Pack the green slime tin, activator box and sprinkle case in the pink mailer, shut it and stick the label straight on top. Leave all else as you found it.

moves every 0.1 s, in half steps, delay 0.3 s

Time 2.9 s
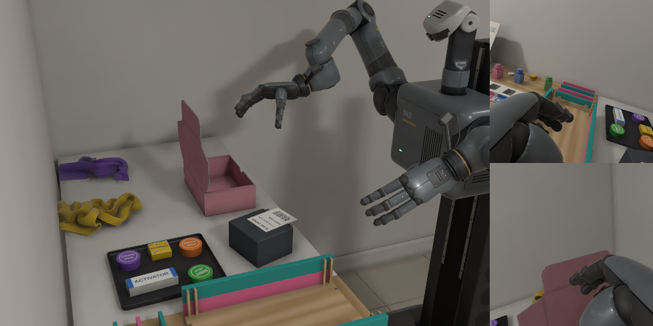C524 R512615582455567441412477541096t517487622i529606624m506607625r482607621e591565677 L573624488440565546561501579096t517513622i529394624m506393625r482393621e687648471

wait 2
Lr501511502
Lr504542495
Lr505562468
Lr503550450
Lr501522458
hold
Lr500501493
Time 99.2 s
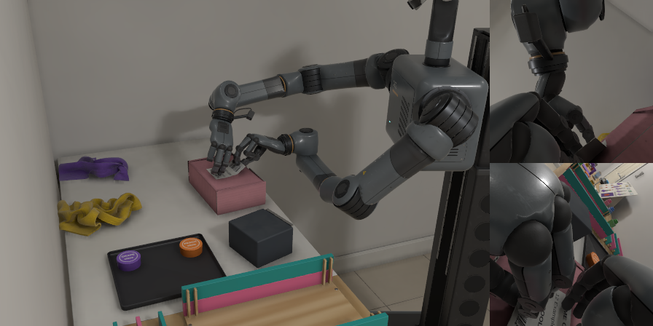C524 R482659599470595493514497401024t516526623i525566624m506567625r487540567e557615678 L497657608428561467559579518000t517461623i524447625m506449624r486457556e571654541

L498498501t500501500i500499500m500499500
L497496499t500501500i500498500m500498500
Ri500504501 L497494499t500502500i500498500m500498500
L496494499t500503500i500497500m500497500
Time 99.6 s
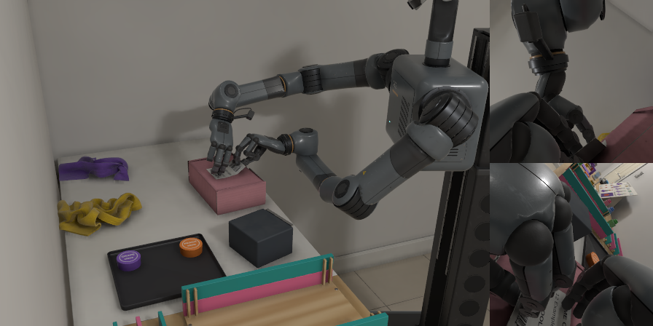C524 R482659599470595493514497401024t516526623i525566624m506567625r487540567e557615678 L497657608428561467559579518000t517462623i524447624m506449623r486457556e571654541

L496494499t500507500i501493500m500493500r500501502
Lt500511500i501490500m500490501r500501505
R500512500i500504501 L499498498t500511500m500491501r500501505
Lt500509500r500501505
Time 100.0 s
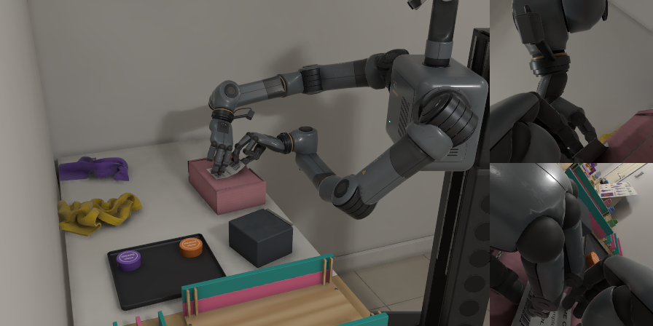C524 R482659599470595493514497401024t516526623i525567624m506567625r487540567e557615678 L497656607428561467559579518003t517464623i524444624m506445623r486457556e571654541

Lt499506500r500501505
Ri500505501 Lr500501504
Lr500501503
L505500503
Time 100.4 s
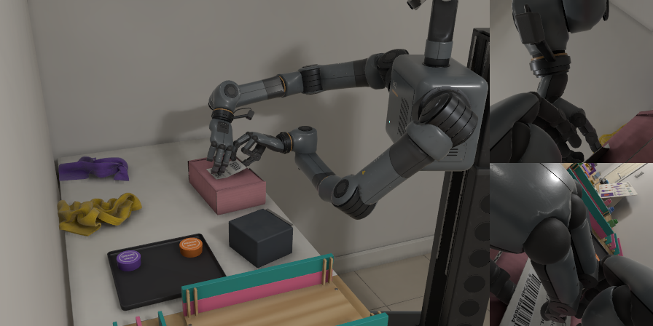C524 R482659599470595493514497401024t516526623i525567624m506567625r487540567e557615678 L496656607428561467559579518024t518476623i525435624m506435624r487459564e571654541

L518500509t498500501e500500506
Ri500505502 L530498516t498499501e503500510
Ri501506502 L533498517t499497500e504500511
L528500514t501495500e499498511
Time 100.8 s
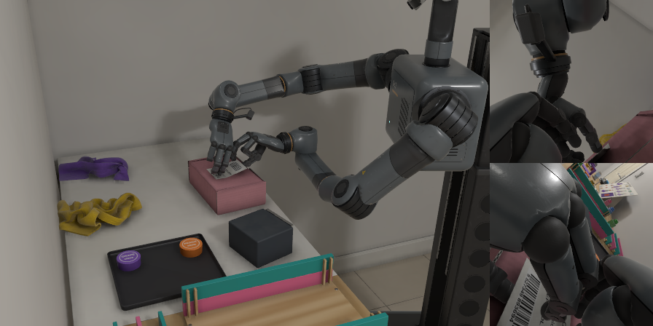C524 R482659599470595493514497401024t516526623i525567624m506567625r487540567e557615678 L497656607428561467559579519025t517477623i525435624m506435624r487460566e571654541

L515500508e496496508
hold
L498502501
Ri501506501 Lt500499500
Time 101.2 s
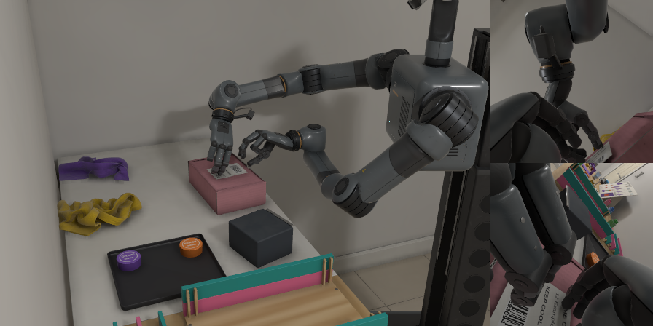C524 R482659599470595493514497401024t516526623i525567625m506567625r487540567e557615678 L504655611428561467559579518022t516474624i525435624m506435624r487460567e571653543

R500508500i501507501 L501500497
R500498500 L518488490
R504486499 L536476480
R516480503 L549466463
R527484512i500497500 L555460449e528528462
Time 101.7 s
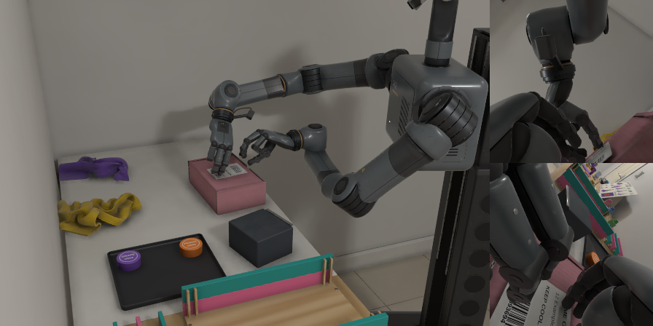C524 R482659599470595493514497401025t516526623i525568625m506567625r487540567e557615678 L504655610428561467559579518020t517472624i525435624m506435624r487460567e571653543

R533498517i500495499 L549460436e547540456
R530510514i500495499 L542462426e556540451
R515522508 L537464423e549530449
R503526501 L534468428500498500500
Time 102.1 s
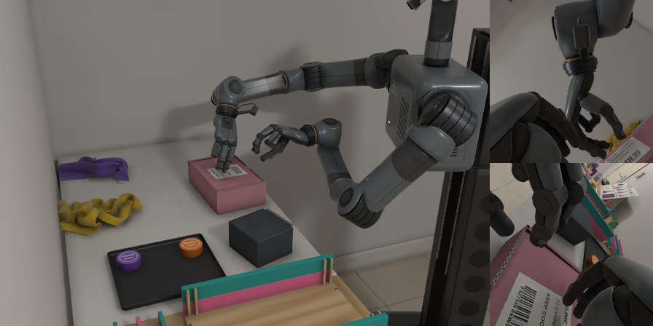C524 R487656601470595494514498401026t516526623i526570625m506567625r487540567e560613682 L516646600428562468559579519020t517472624i525435624m506435624r487460567e577659534

R500518500 L526474443
L516482459e519508473
R499498503 L508492479e517508488
R503486503
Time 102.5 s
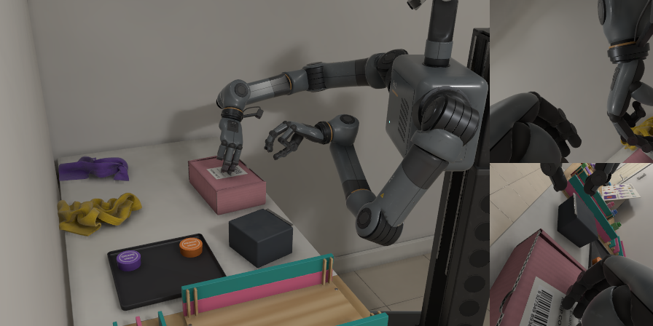C524 R489659602470595493514498401024t516526623i525566624m506567625r487540567e562615684 L523640586428562468559579519020t517472624i525435624m506435624r487460567e584663525

R515480508
R528484514
R535498518
R532510515
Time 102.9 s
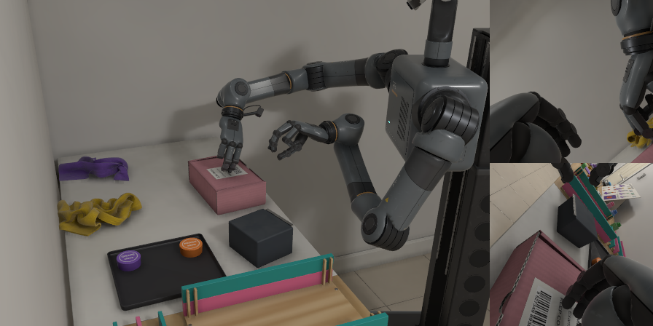C524 R489658602470595494514498401025t516526623i525567625m506567625r487540567e562614684 L524638582428562467559579519020t517472624i525435624m506435624r487460567e586665522

R518522509
R505524503
R499518498
R499512498
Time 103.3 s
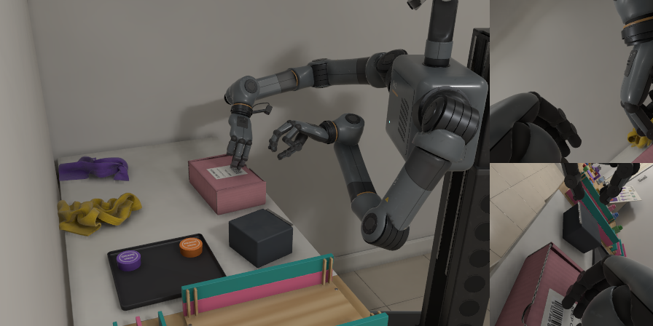C524 R496658606470595494514498401025t516526623i525567625m506567625r487540567e567613690 L525638582428561467559579519020t517472624i525435624m506435624r487460567e586665522

hold
Ri500503501
L497500499
R499510503i500504501 L498500501
R499504503t500496500i501508501m500504500 L498500501t500503500i500497500m500496500
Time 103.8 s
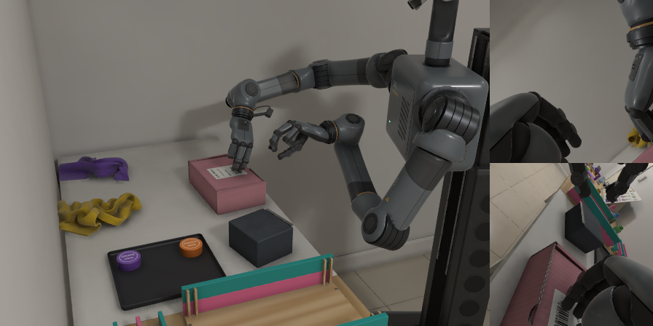C524 R496660605470595493514497401024t516526623i525565624m506567625r487540567e567614690 L525638582428561467559579519020t517472624i525435624m506435624r487460567e586665522

R499482503t500491500i501516501m500510500 Lt500509500i501491500m500491500
R496458508t500488500i502520500m500512500 Lt500514500i501486500m500486500
R486440530i501510500
R478440557i500501500
R469450581i500496500 Lm500498500
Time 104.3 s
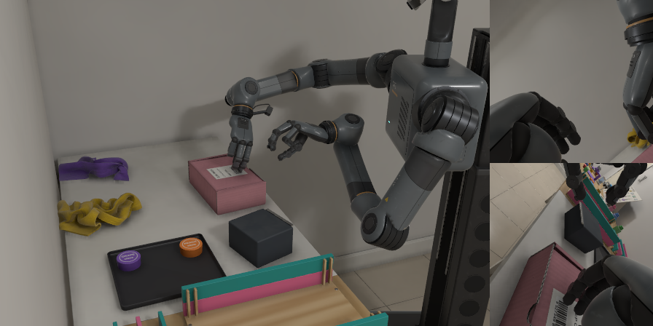C524 R496657606470595494514498401039t516520623i526577625m506574625r487540567e567613690 L524638582428561467559579519032t517477624i526429624m506429624r487460567e586665522

R462462592
R462466592 Lt500501500
R466466586
R474472569
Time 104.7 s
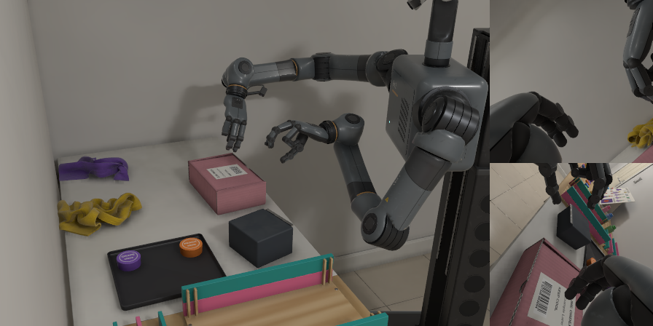C524 R491646619470595494514498401051t516513623i527581625m506580625r487540567e569608693 L525638582428561467559579519049t517486624i527420624m506420624r487460567e586665522

R480480550500502500500
R489490524
hold
hold
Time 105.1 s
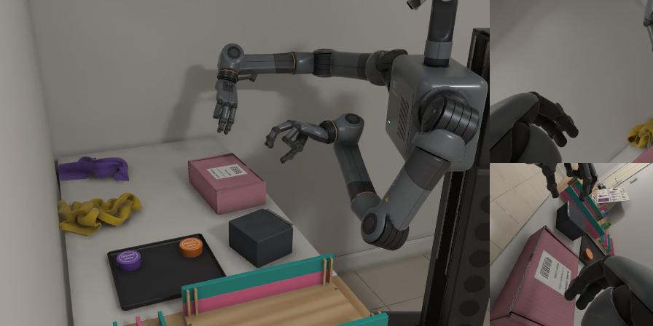C524 R483639637470595493514498401050t516513623i527580625m506580625r487540567e570605695 L525638582428561467559579519050t517486624i527420624m506420624r487460567e586665522

hold
hold
hold
hold
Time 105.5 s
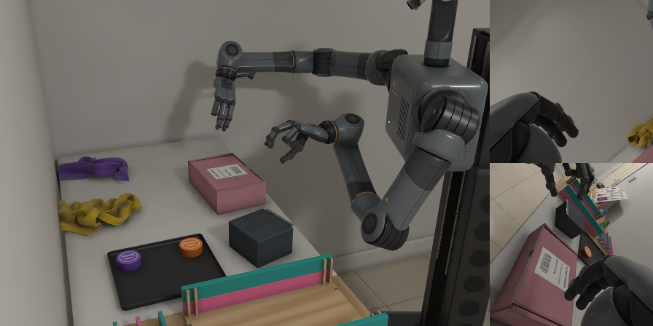C524 R483638638470595494513498401050t516513623i527580625m506580625r487540567e570605694 L524638582428561467559579519050t517486624i527420624m506420624r487460567e586665522

hold
hold
hold
hold
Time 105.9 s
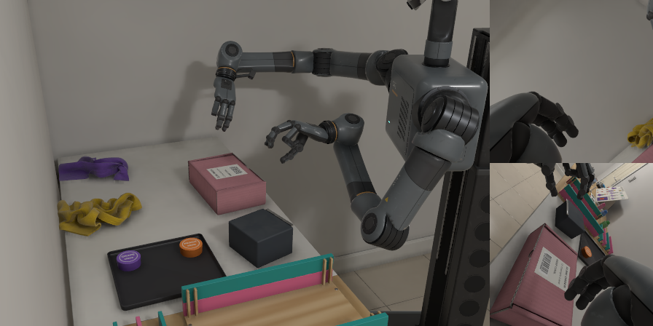C524 R483638638470595494513498401050t516513623i527580625m506580625r487540567e570605694 L524638582428561467559579519050t517486624i527420624m506420624r487460567e586665522

hold
hold
hold
hold
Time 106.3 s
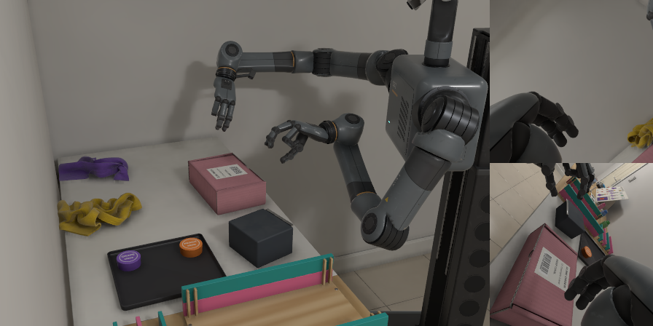C524 R483638638470595494513498401050t516513623i527580625m506580625r487540567e570605694 L524638582428561467559579519050t517486624i527420624m506420624r487460567e586665522

done
